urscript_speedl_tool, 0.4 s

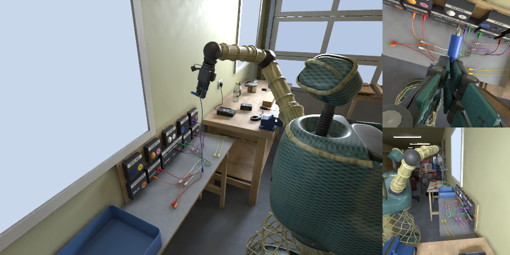R 44 385 1083, -23 96 13, 47 0 88, 5. Base. Camera 942, -1 48 88, 100 2 0

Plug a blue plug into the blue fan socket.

speedl(in_tool([-0.034, 0.098, 0.166, 0.01, -0.45, 0.00]), a=5)
rq_move(255)
set_base([0.000, 0.000, 0.000])
